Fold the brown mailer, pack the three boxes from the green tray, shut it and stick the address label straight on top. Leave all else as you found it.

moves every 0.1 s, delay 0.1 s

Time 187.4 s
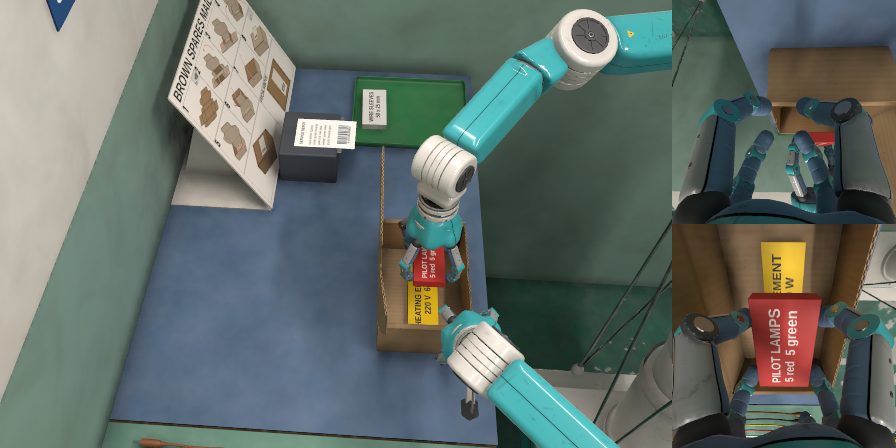C550 R537733429500600500566500425068t500460623i542500623m500541623r459500623e590667478 L546733396505577564425545451034t500524623i524500623m500477623r477500623e594686309

Ri485499498r515499497
Ri485499497r515499497
R501504500i485498497r515498497
R500518501i485498497r515498497
R500530501i485498497r515498497
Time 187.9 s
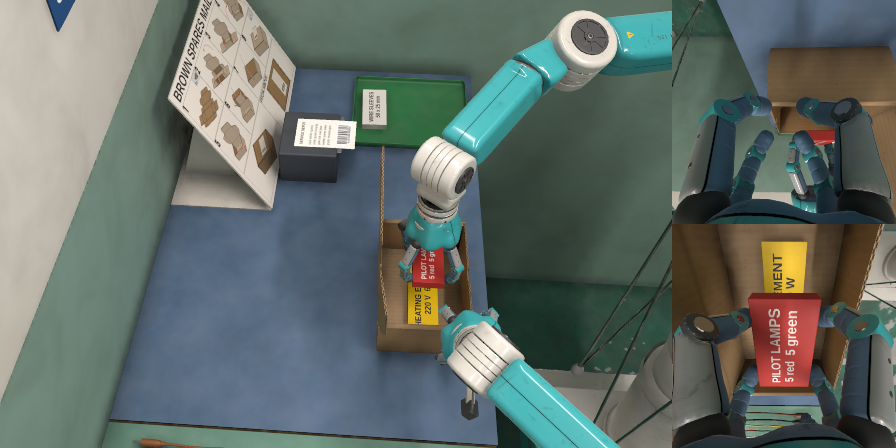C550 R537737429500600500566500425068t500460623i541500623m500541623r459500623e589669477 L547733396505577564425545451034t500524623i524500623m500477623r477500623e594686309

R500534500i485498497r515498497
R501530500i485498497r515498497
R501520500i485498497r515498497
R501511500i485498497r515498497
R501506500i485498497r515498497
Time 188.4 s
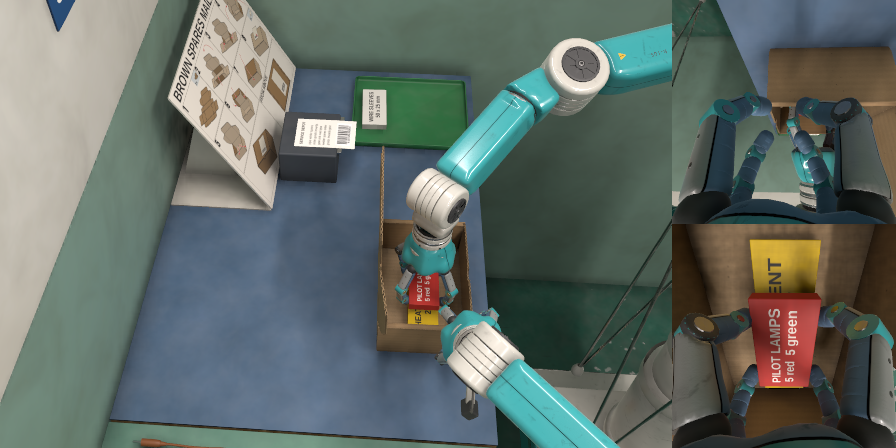C550 R537751429500600500566500425068t500460623i541500623m500541623r459500623e590679475 L546733396505577564425545451034t500524623i524500623m500477623r477500623e594686309

R500503500t500506499i491499499m500491499r509499499
Rt500501500i498500500m500498500r502500500
Rt500499500i501500500m500501500r499500500
Rt500498500i502500500m500502500r498500500
Rt500497500i503500500m500503500r497500500
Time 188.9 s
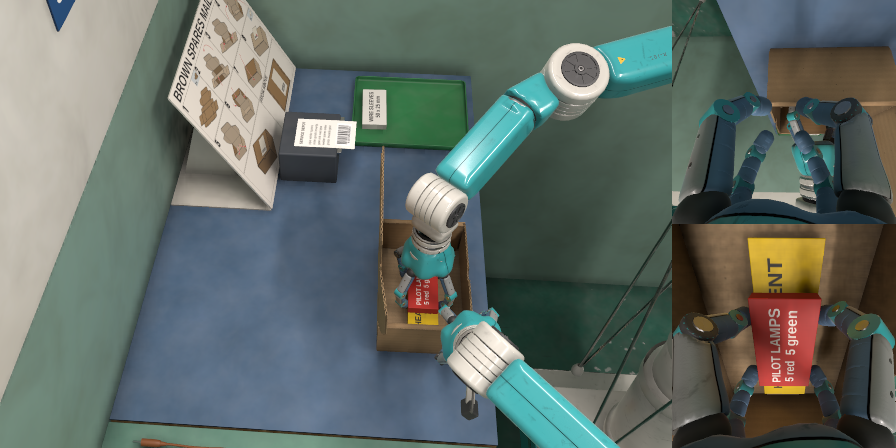C550 R537752429500600500566500425072t500458623i544500623m500543623r457500623e590679475 L546733396505577564425545451034t500524623i524500623m500477623r477500623e594686309

Rt500494500i506500500m500506500r494500500
Rt500493500i506500500m500506500r494500500
Rt500496500i503500500m500504500r496500500
Rm500501500
hold
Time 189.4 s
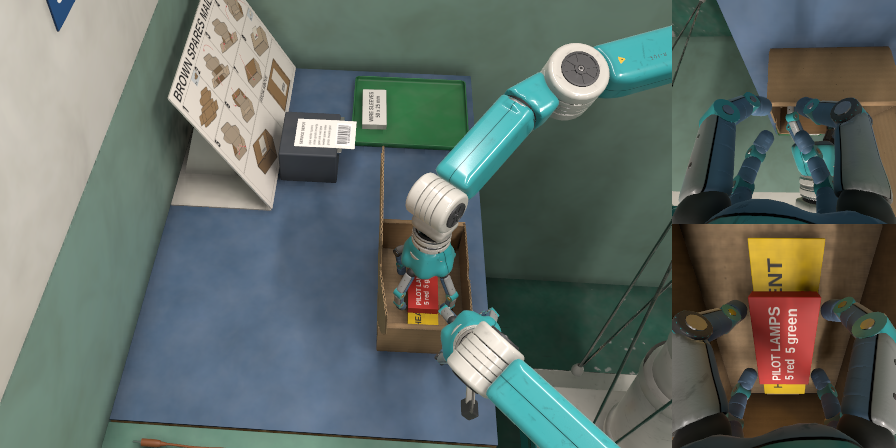C550 R537752429500600500566500425084t500451623i549500623m500549623r451500623e590679475 L546733396505577564425545451034t500524623i524500623m500477623r477500623e594686309

R501493500
R501477500e499483504
R501462503t500498500i502500500m500502500r498500500e497473508
R502453510e497468519
R503455521e496468530
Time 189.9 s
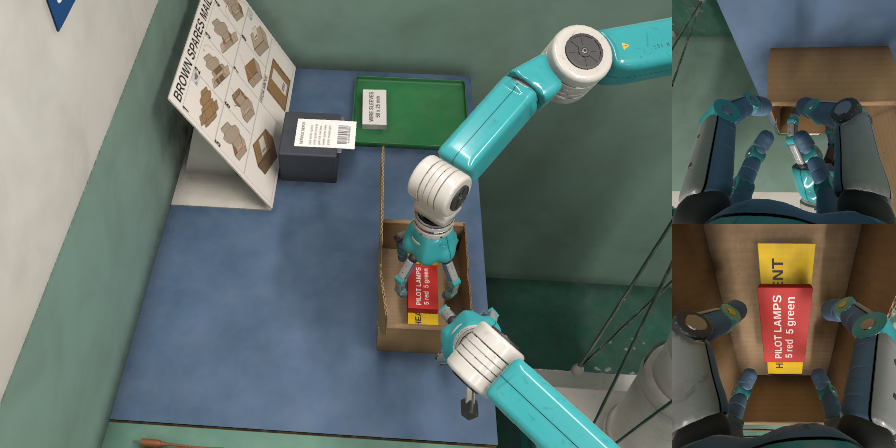C550 R537738431500600500566500425086t500450623i550500623m500550623r450500623e589669480 L547733396505577564425545451034t500524623i524500623m500477623r477500623e594686309

R503464537e498469542
R504476550
R505488557
R504494559
R504496559e510490548
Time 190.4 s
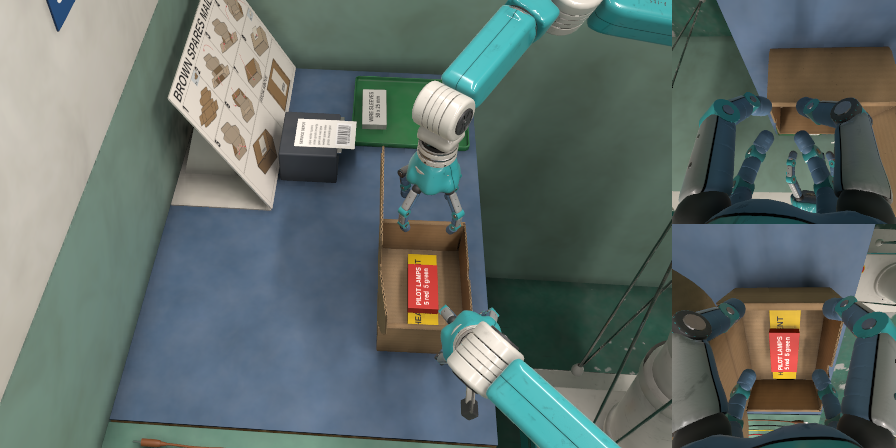C550 R538727458500600500566500425087t500449623i551500623m500550623r450500623e590658507 L546733396505577564425545451034t500524623i524500623m500477623r477500623e594686309

R503497559
R499498559
R495501559
R494502559500499500500e512502530
R494502559
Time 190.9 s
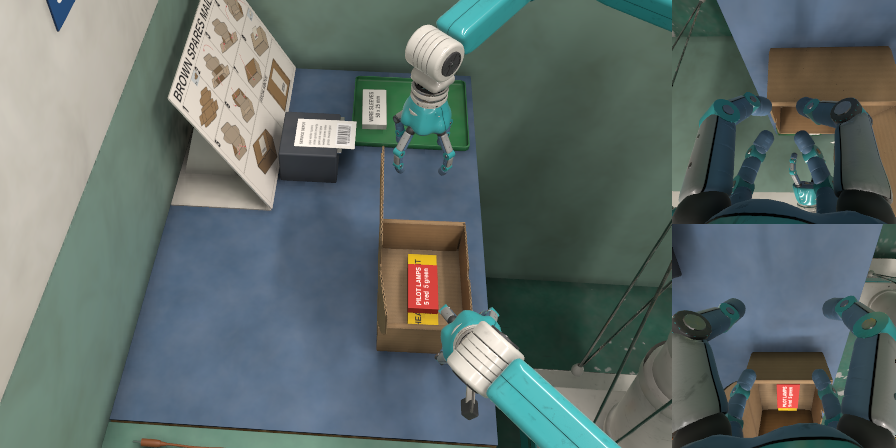C550 R537728490500600500567500425087t500449623i551500623m500550623r450500623e597657528 L546733396505577564425545451034t500524623i524500623m500477623r477500623e594686309

R494501558
R493502559
R493501559e509507517
R494501559e506507513
R494502558501499500500e505508509
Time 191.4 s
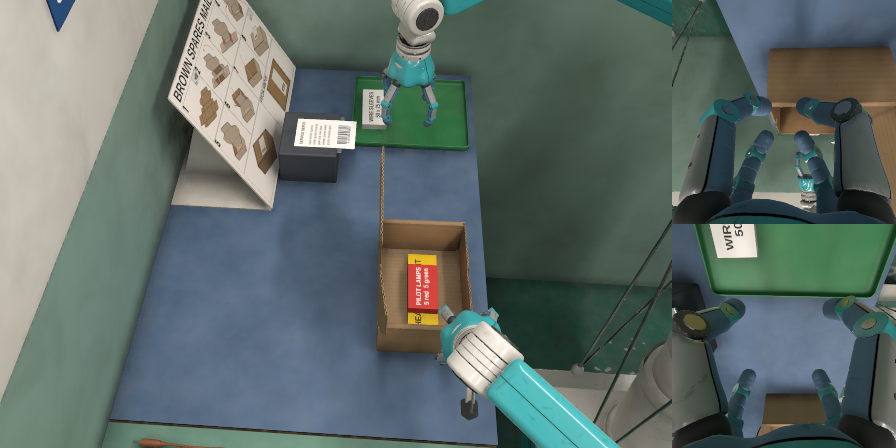C550 R533729523500600499567499426087t500449623i551500623m500550623r450500623e602661539 L547733396505577564425545451034t500524623i524500623m500477623r477500623e594686309

R494504556
R494510550
R496516538
R498521519
R500520505500500501500
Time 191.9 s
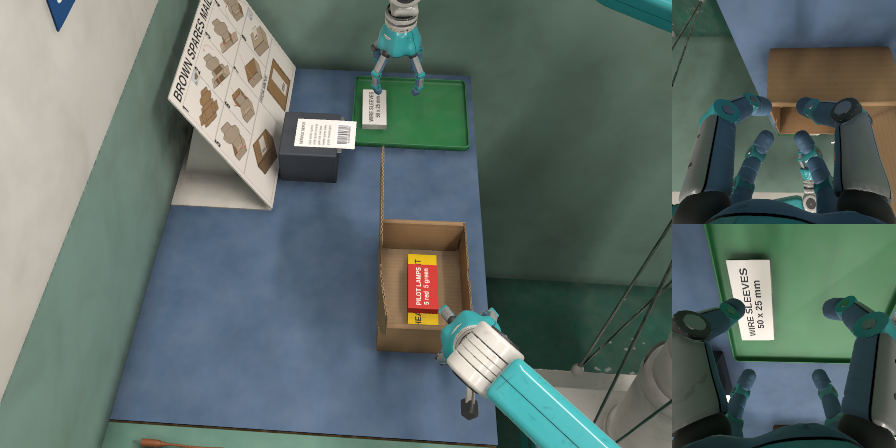C550 R531737546501600500567499426087t500449623i551500623m500550623r450500623e602670540 L546733396505577564425545451034t500524623i524500623m500477623r477500623e595686309

R501511499
hold
hold
hold
R500498500 B507500500
B519500500
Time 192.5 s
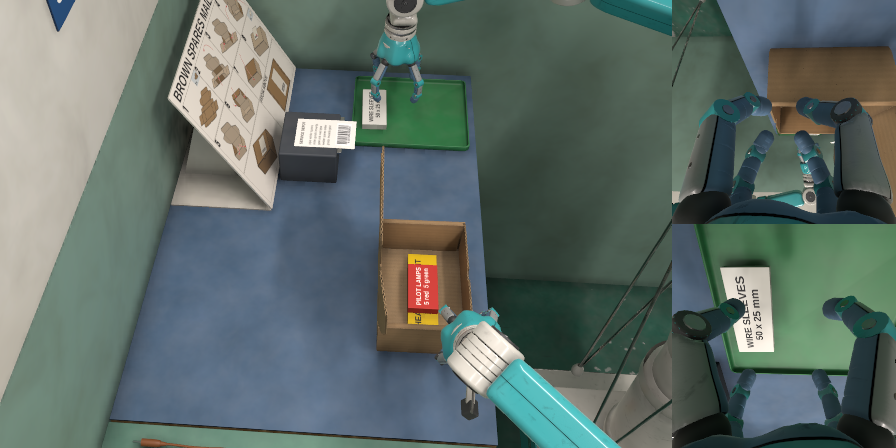C550 R531740545500600500568500426087t500449623i551500623m500550623r450500623e602671540 L546733396505577564425545451034t500524623i524500623m500477623r477500623e594686309

B526500500
B522500500
hold
hold
hold
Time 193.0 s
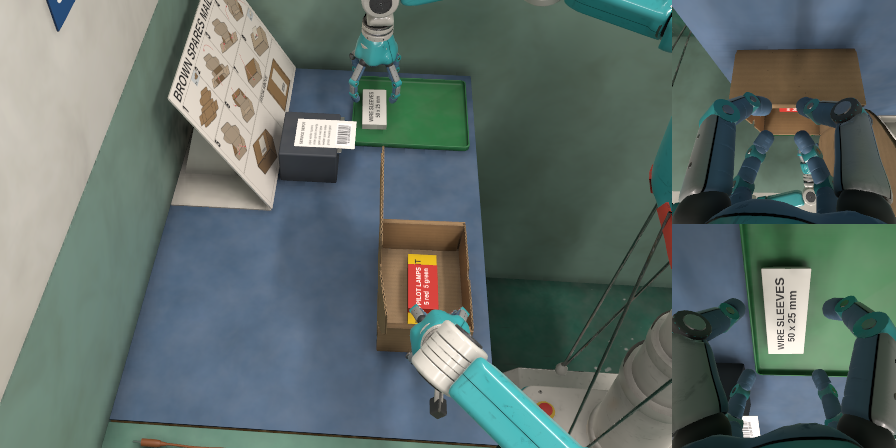C550 R521740546500600500568500426087t500449623i551500623m500550623r450500623e592671541 L537733396505577564425545451034t500524623i524500623m500477623r477500623e585686310

hold
hold
hold
R502499500
R500511500
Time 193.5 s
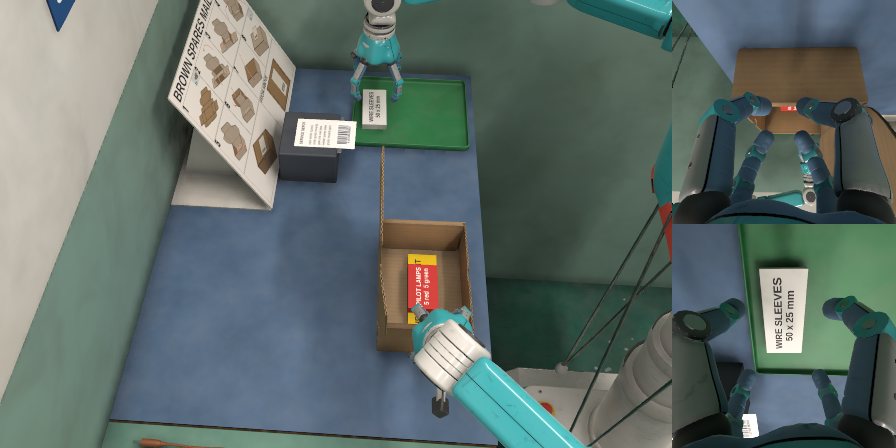C550 R521740546500600500567500426087t500449623i551500623m500551623r450500623e592671541 L537733396505577564425545451034t500524623i524500623m500477623r477500623e585686310

R500522499
R501523500
R502519500
R501515500
R501512499
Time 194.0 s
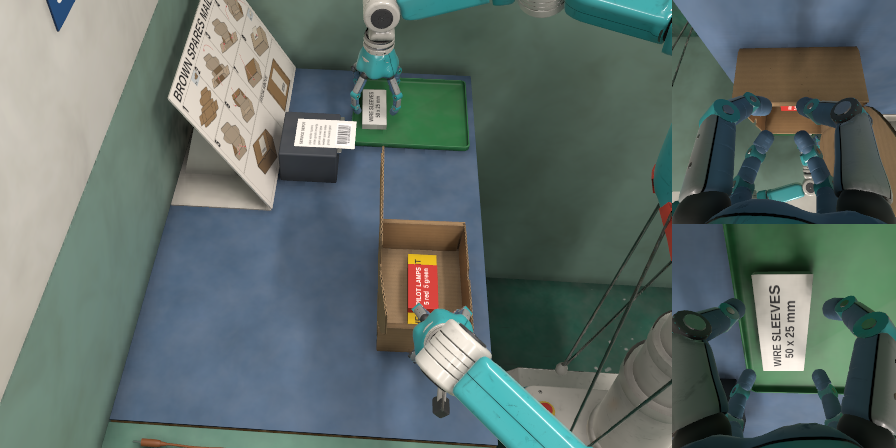C550 R521751546500600500567500426087t500449623i551500623m500551623r450500623e591678539 L537733396505577564425545451034t500524623i524500623m500477623r477500623e585686310

R504507499
R506501500
R507498500
R507498500
R503498500
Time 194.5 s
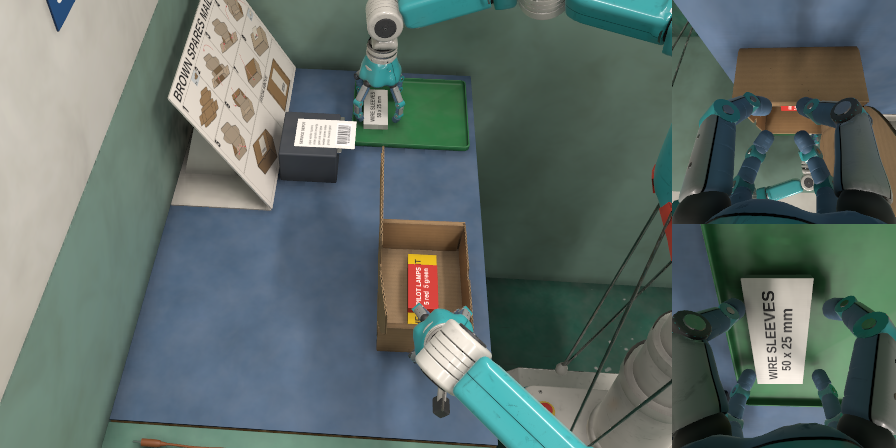C550 R523754546500600500568500426088t500449623i551500623m500551623r450500623e593678542 L537733396505577564425545451034t500524623i524500623m500477623r477500623e585686310

R499498500
R498501500
R499504500
R500504500
R501502500t500505500i496500500m500496500r504500500
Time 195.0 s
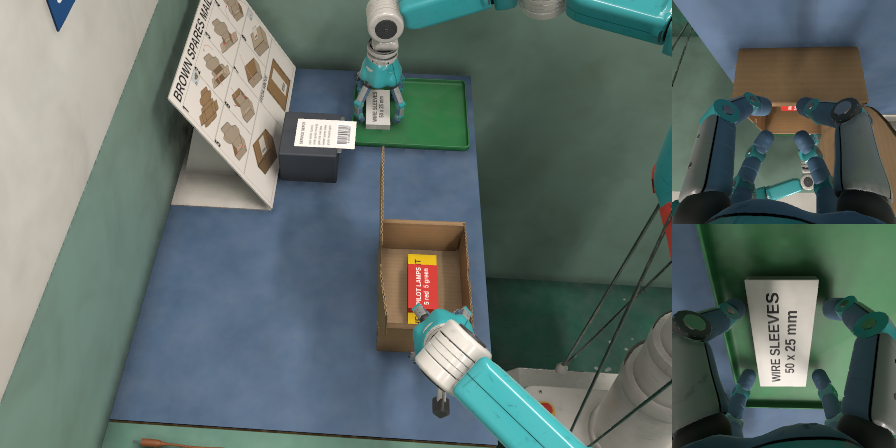C550 R523755546500600500568500426088t500449623i551500623m500551623r450500623e592680541 L537733396505577564425545451034t500524623i524500623m500477623r477500623e585686310

Rt500513500i488500500m500488500r512500500
R501499500i488500500m500488500r512500500
Rt500511500i488500500m500488500r512500500
Rt500501500i496500500m500497500r503500500
Rt500505499i489500498m500490498r509500498
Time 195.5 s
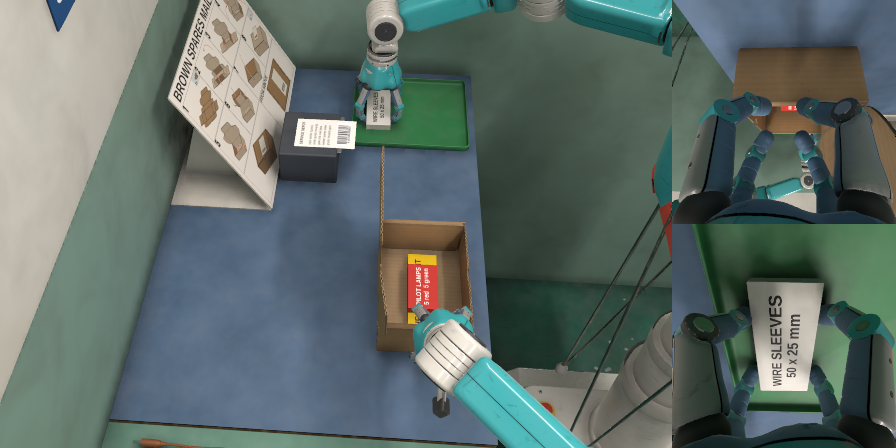C550 R523756546500600500568500426070t500459623i543500623m500542623r458500623e592680541 L537733396505577564425545451034t500524623i524500623m500477623r477500623e585686310

Rt500510498i483500497m500483497r516500497
Rm500484497
R501498500r515500497
R501495500i485500497
R501488500
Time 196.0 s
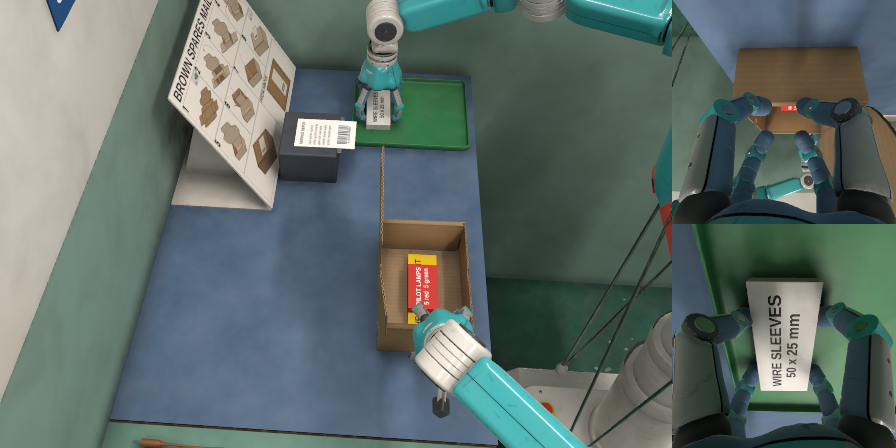C550 R523756546500600500568500426068t500459623i541500623m500541623r459500623e592680541 L537733396505577564425545451034t500524623i524500623m500477623r477500623e585686310

R501473500e502482504
R501462500
R501472500
R501490500
hold
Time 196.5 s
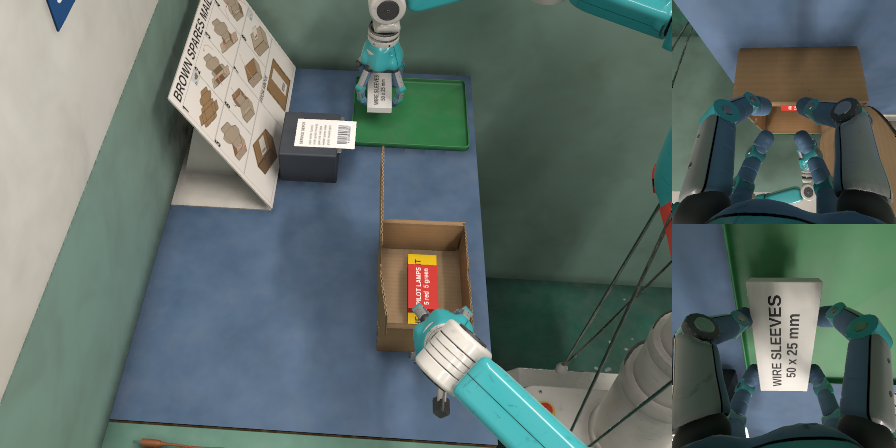C550 R523744546500600500568500426068t500459623i541500623m500541623r459500623e593672543 L537733396505577564425545451034t500524623i524500623m500477623r477500623e585686310

hold
R503483493
R505469485
R508465474
R510470464e505475502
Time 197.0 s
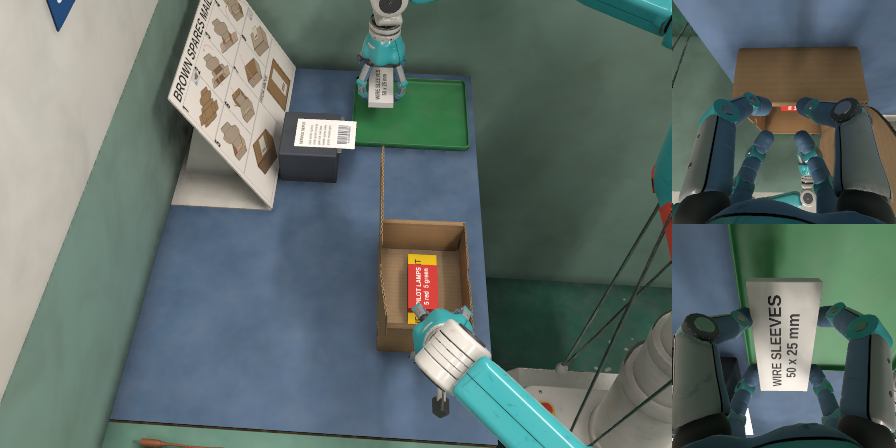C550 R524736542500600500567500426068t500459623i541500623m500541623r459500623e596665545 L537733396505577564425545451034t500524623i524500623m500477623r477500623e585686310

R511480454
R513490447500501500500
R513495444
R513495443e493490487
R513494443e490490483
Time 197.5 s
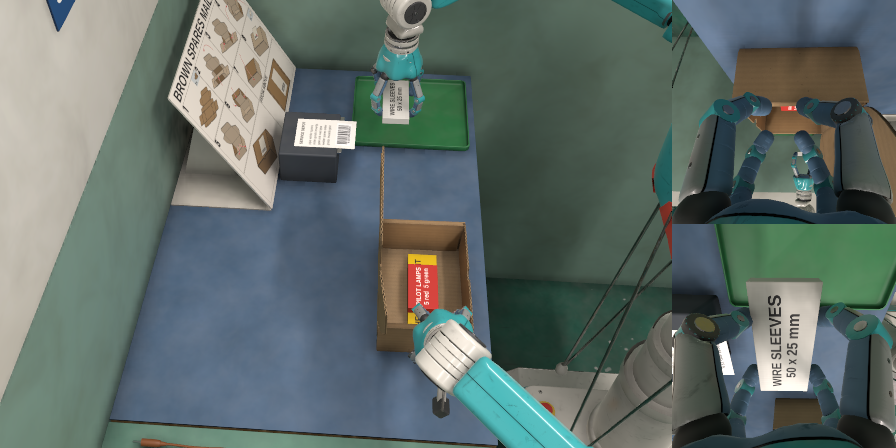C550 R530729515500600500567500426068t500459623i541500623m500541623r459500623e595657542 L537733396505577564425545451034t500524623i524500623m500477623r477500623e585686310

R514494443e488494481
R514495444e488494479
R514496444i486499497r514499497e487493475
R513495444500501500500i486499497r514499497
R512495444i486499497r514499497
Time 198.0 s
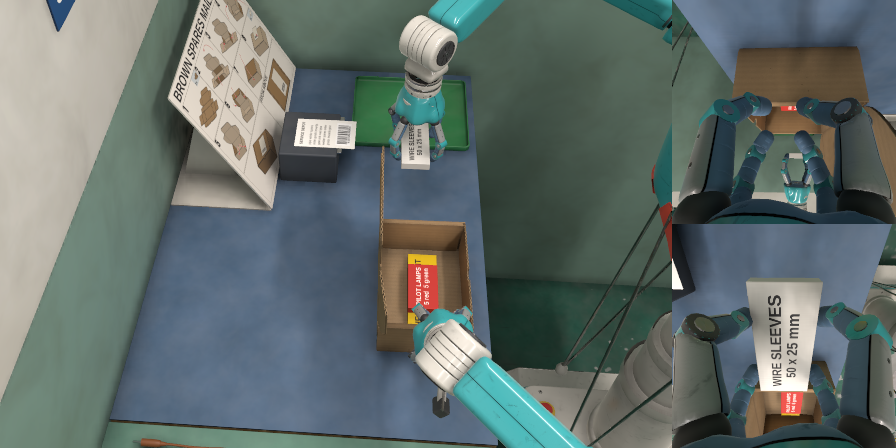C550 R537726483500600500567500425068t500459623i541500623m500541623r459500623e588653529 L537733396505577564425545451034t500524623i524500623m500477623r477500623e585686310

R507499443i486499497r514499497
R501501442i486498497r514498497e484504456
R498503443i486498497r514498497e486504452
R497504443499500500500i486498497r514498497e489507451
R497507444i486498497r514498497
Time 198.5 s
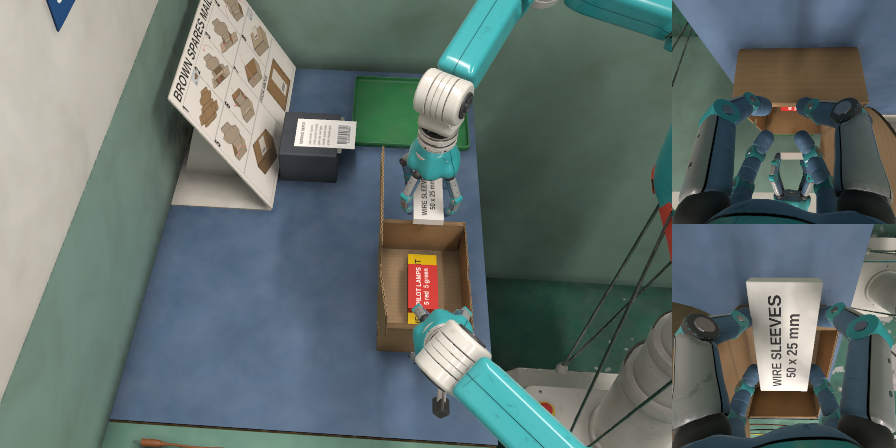C550 R539727455500600501566501425068t500459623i541500623m500541623r459500623e582655511 L537733396505577564425545451034t500524623i524500623m500477623r477500623e585686310

R498511447i486498497r514498497
R499511458i486498497r514498497
R500509472500500500500i486498497r514498497
R500504487i486498497r514498497
Ri486498497r514498497
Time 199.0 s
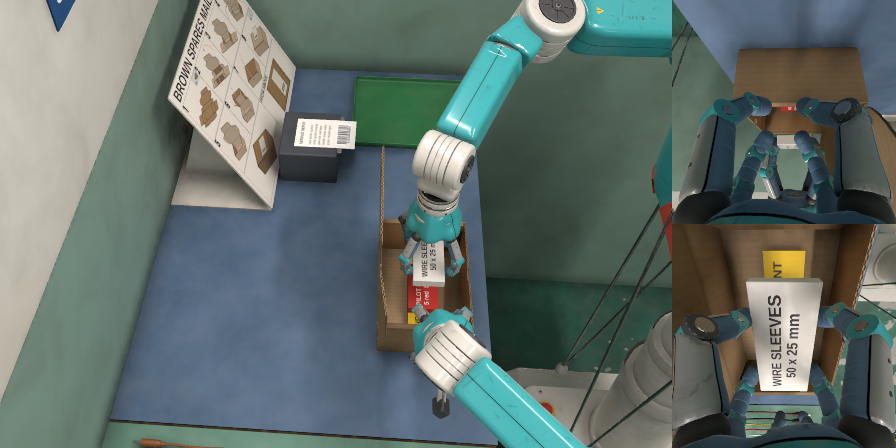C550 R537733430500600500566500425068t500459623i541500623m500541623r459500623e579663487 L537733396505577564425545451034t500524623i524500623m500477623r477500623e585686310

R500499500t500510498i486498498r514498497
Ri486498498r514498497
Ri486498497r514498497
Ri485498497r514498497e499506504
Ri485498497r514498497e498516506 Le500501500
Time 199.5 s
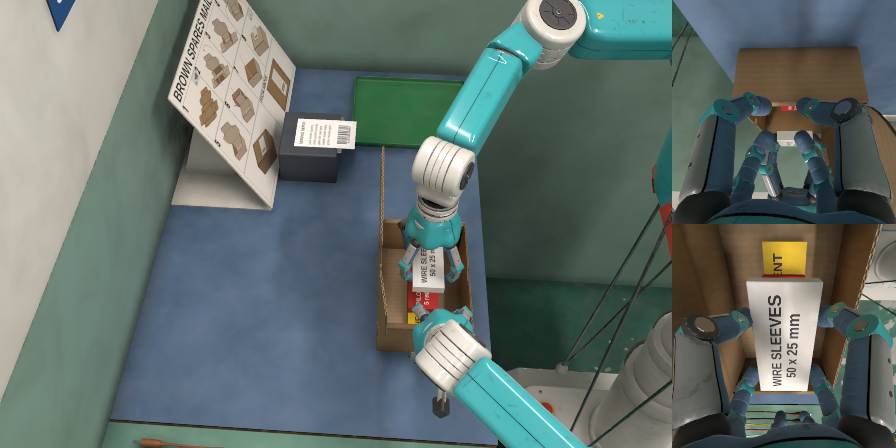C550 R537733429500600500566500425068t500460623i541500623m500541623r459500623e579663486 L537733396505577564425545451034t500524623i524500623m500477623r477500623e585686310

Ri485498497r514498497e498522507
Ri485498497r514498497e498523504
R501498500i486498497r514498497e499523502
Ri486498497r514498497e500524501
Ri486497497r514497497e501523500
